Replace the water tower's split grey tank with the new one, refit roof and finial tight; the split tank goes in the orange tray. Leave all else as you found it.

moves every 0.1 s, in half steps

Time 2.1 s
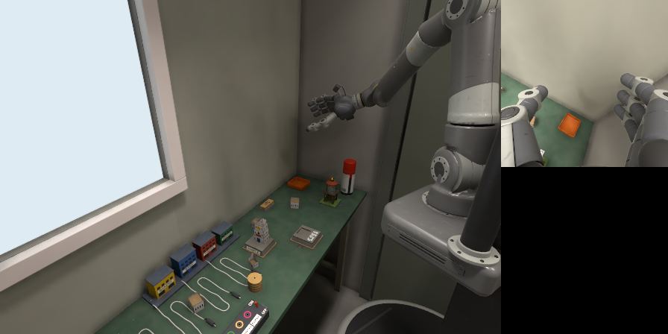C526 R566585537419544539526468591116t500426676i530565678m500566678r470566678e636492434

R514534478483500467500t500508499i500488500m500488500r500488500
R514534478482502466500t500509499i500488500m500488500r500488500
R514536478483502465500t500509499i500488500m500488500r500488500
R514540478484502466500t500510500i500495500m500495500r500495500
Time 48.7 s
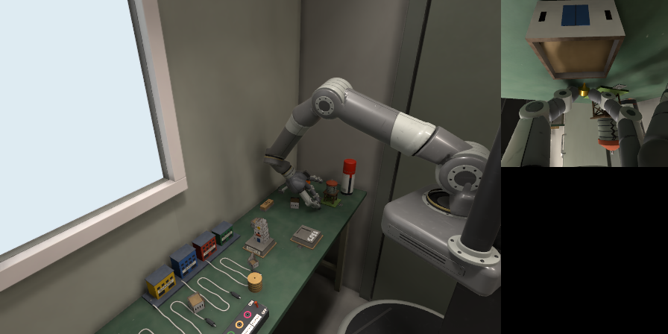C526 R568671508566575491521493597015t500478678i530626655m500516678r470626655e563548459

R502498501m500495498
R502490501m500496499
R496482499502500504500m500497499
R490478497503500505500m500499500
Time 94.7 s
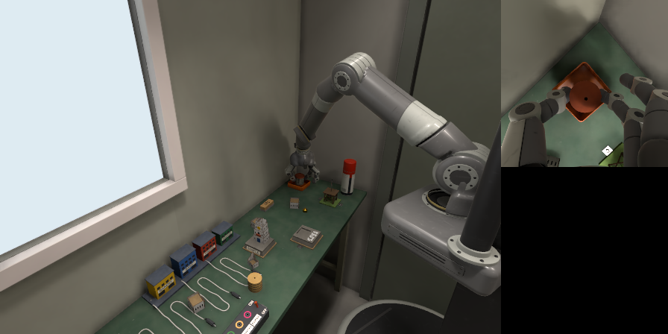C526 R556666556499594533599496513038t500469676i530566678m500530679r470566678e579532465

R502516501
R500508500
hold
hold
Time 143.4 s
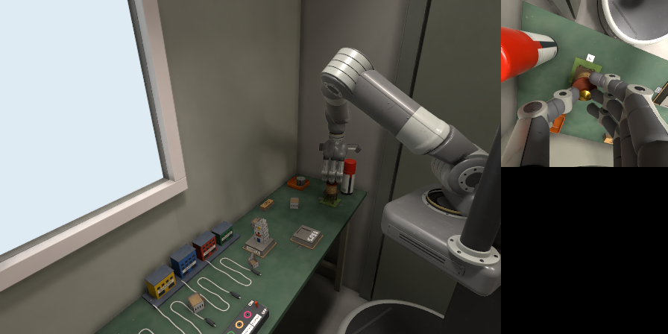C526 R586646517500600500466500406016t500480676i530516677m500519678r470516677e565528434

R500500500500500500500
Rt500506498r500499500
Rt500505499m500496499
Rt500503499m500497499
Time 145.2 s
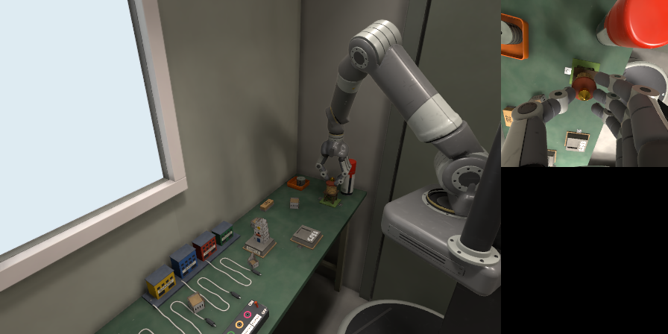C526 R586646517501600500589499454029t500473675i530525678m500525678r470524678e585512442

R500500500499396502500
R500500500499396502500
R500500500500396500500
R500500500500396500500
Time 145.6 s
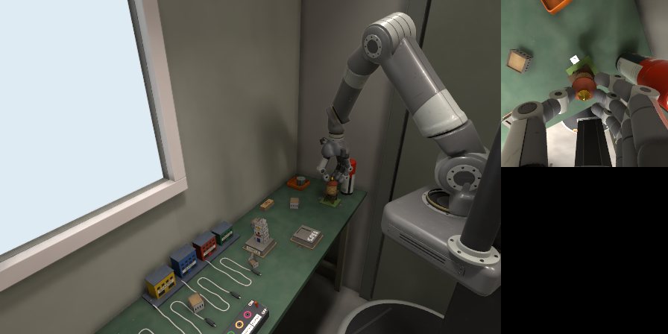C526 R586646517500600500591500542029t500473675i530525678m500525678r470524678e594508447

R500500500500396500500
R500498500500398500500
R501498498499396502500
R500500500499396502500
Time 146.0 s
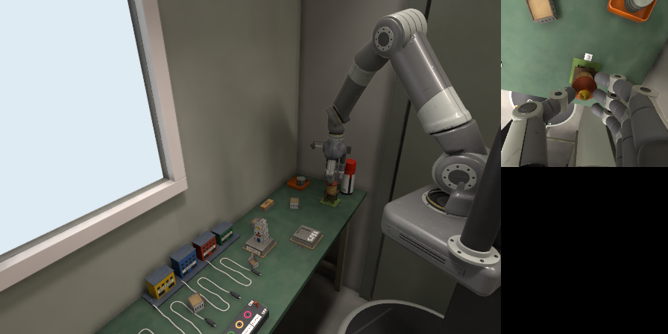C526 R586646517500600500533500594029t500473675i530525678m500525678r470524678e602506450

R500500500500396500500
R500500500500396500500
R500500500500398500500
R502500501500396500500
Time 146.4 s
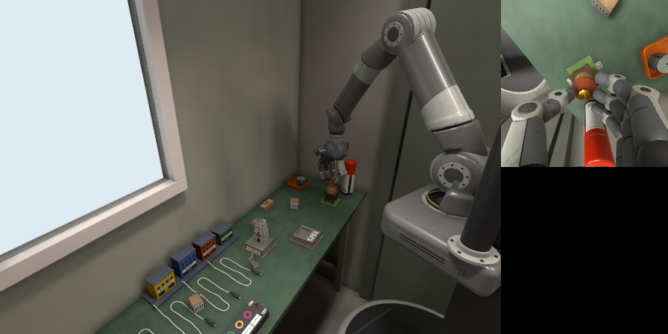C526 R586646517500600500455500589029t500473675i530525678m500525678r470524678e609505454

R500500500500396500500
R500500500500396500500
R500500500500396500500
R501500498498396499500
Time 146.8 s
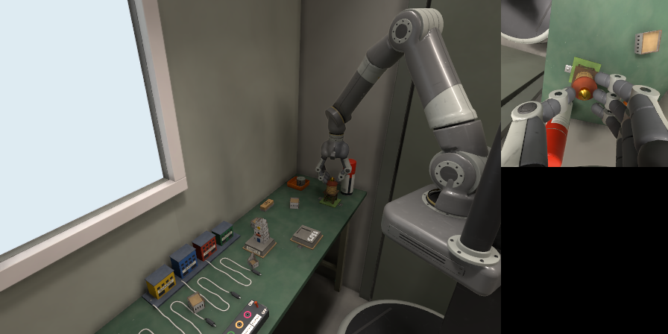C526 R586646517500600501404500529029t500473675i530525678m500525678r470524678e615504457

R500500500498396499500
R500500500499396502500
R500500500499396502500e522500511
R500500500500400500500
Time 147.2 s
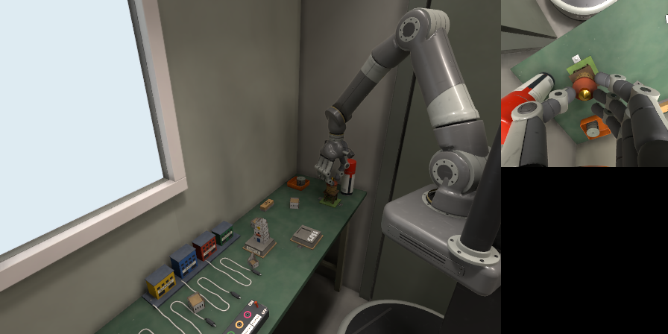C526 R586646517500600500413500451029t500473675i530525678m500525678r470524678e621505460

R499500502500416500500
R502500501500440500500
R501500498500468500500
R500500497500490500500
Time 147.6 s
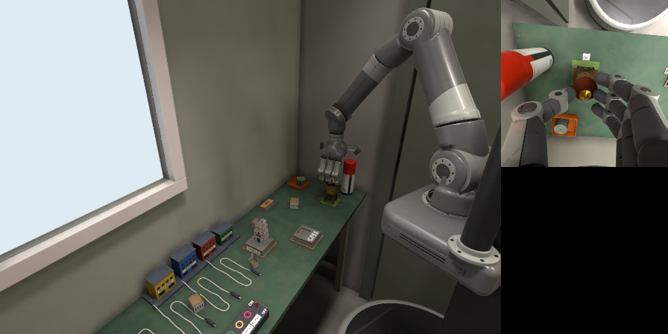C526 R586646517500600500445500417029t500473675i530525678m500525678r470524678e624505461

hold
hold
Rt500504501i500495500m500495500r500495500
hold
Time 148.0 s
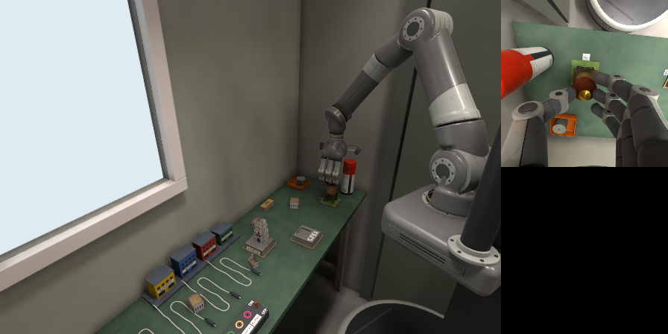C526 R586646517500600500445500416025t500474676i530523678m500523678r470522678e624505461

Rt500504500i500495500m500495500r500495500
Ri500499500m500499500r500499500
Rt500507498i500497499m500496499r500496499
Rt500515494i500493497m500492497r500492497
Rt500522491i500489496m500487496r500488496
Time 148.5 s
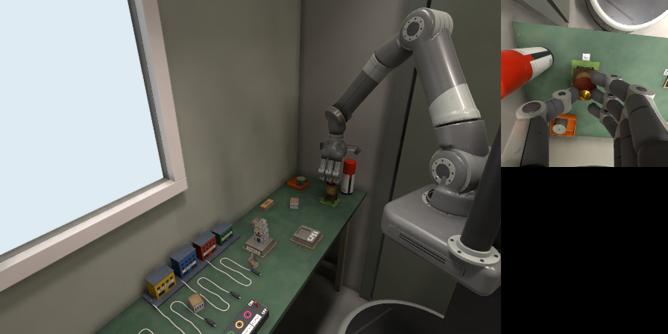C526 R586646517500600500445500416017t500480675i530517677m500520678r470516677e624505461

Rt500519492r500492497
R498500499500512500500t500517493m500486495r500495499
R497500497500534500500t500514494i500499500m500487496r500499500
R497500497501560498500t500511496i500501501m500488496r500501501
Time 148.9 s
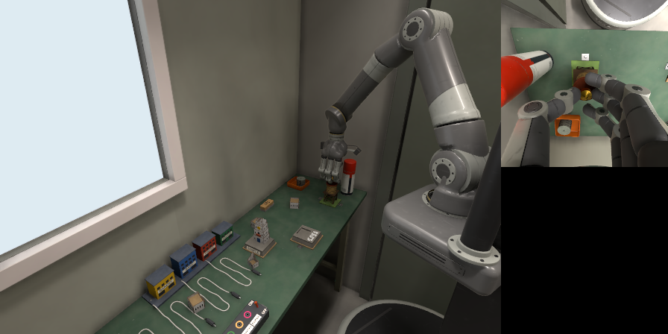C526 R586646518500600499436499424016t500482675i530509674m500521679r470508675e624505461

R497500497501586498500t500508497i500503502m500490497r500503501
R497500497501600498500t500506498i500504502m500491498r500504502
R498500499501604498500t500505499m500492498r500504502
R497500500501606498500t500504499i500503501m500493498r500504501
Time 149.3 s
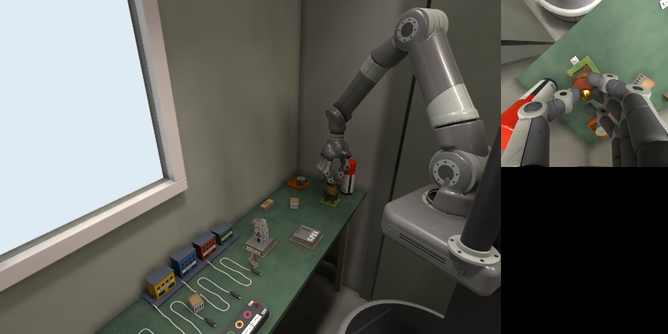C526 R586646517500600499403500474017t500481675i530512676m500521679r470511676e618504458

R497502500500606500500t500503499i500503501m500494498
R499502502500604500500t500502499i500503501r500503501
R499500502501604498500t500502499m500496499
R500500500501604498500t500503499m500495499
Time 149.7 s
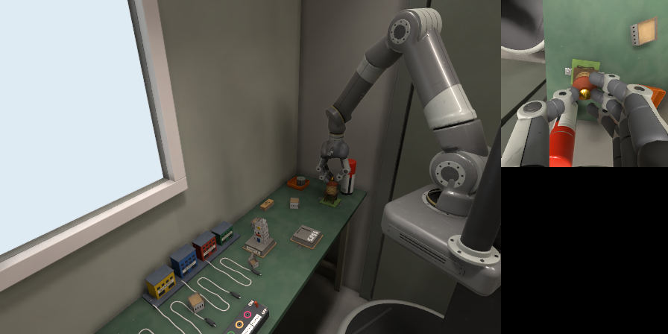C526 R586646517500600500420500561017t500479676i530516677m500519678r470515677e612504455

R500500500500604500500t500504499
R500500500500606500500t500505498r500499500
R500502500500606500500i500499500m500495498
R500502500500604500500m500495499e463506482
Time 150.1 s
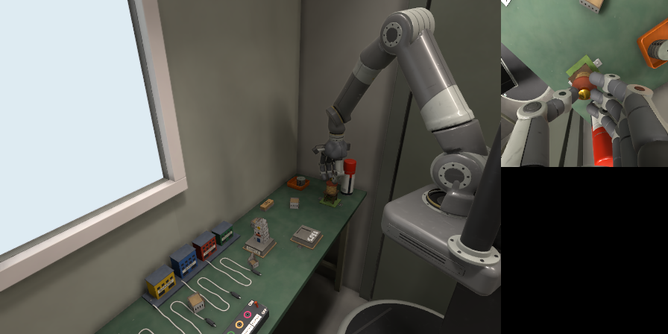C526 R586646517500600500489500599017t500479676i530516677m500519678r470515678e606505452

R500502500500604500500
R500500500500604500500m500496499
R500502500498604499500
R500502500498604499500
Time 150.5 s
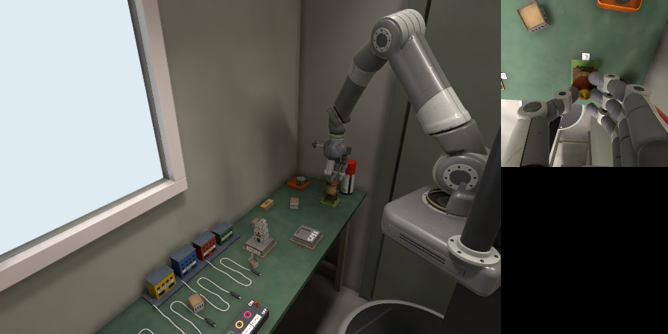C526 R586646517500600500564500577017t500479676i530515677m500519678r470515678e598507449

R500502500500604500500t500504499i500501500
R500502500500604500500
R502502501500604500500
R500502500500604500500
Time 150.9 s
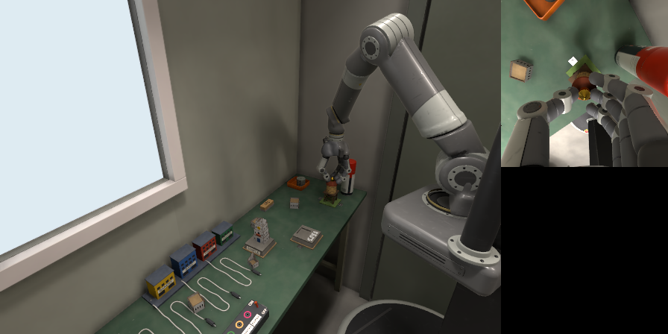C526 R586646517500600500600500508017t500479676i530516677m500519678r470515678e590509445

R500502500500604500500
R502502501500604500500
R502502501500604500500
R500502500500606500500
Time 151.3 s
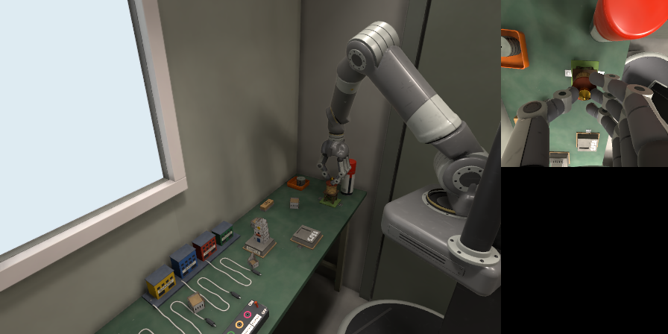C526 R586646517500600500575500433017t500479676i530516677m500519678r470515678e580515441

R500502500500604500500
R500502500500604500500m500496499r500501500
R500502500500604500500
R501502498500592500500
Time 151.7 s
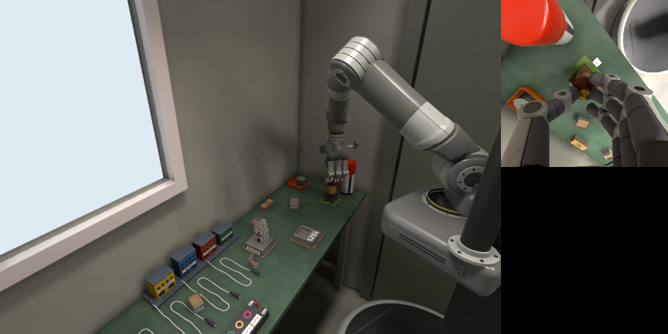C526 R586646518500600500504500400017t500479676i530516677m500520679r470515678e569523436

R501502498500574500500
R500502500500548500500e468536488
R500502500500520500500
hold
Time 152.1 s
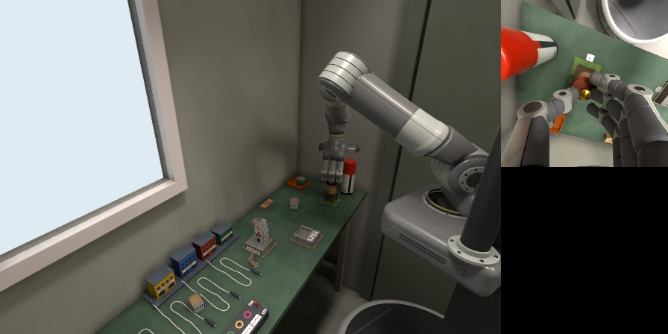C526 R585646517500600500466500406017t500479676i530516677m500519678r470515678e563530434

hold
Rt500503499m500497499
Rt500501500m500499500
Rt500499500i500501500m500501500r500501500
R501502498500496500500t500498500i500503500m500502500r500503500
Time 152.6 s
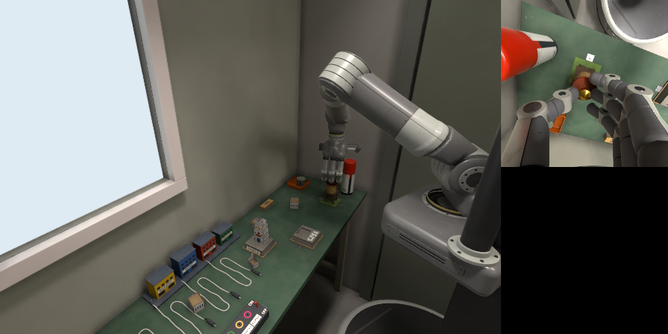C526 R585646517500600500466500406019t500478676i530516677m500520678r470516678e563530434

R500502500500478500500t500496500i500504500m500504500r500504500
R502500501500454500500t500496500i500505500m500505500r500505500
R500500500500426500500t500496500i500506501m500505500r500507501
R500500500500406500500m500502500
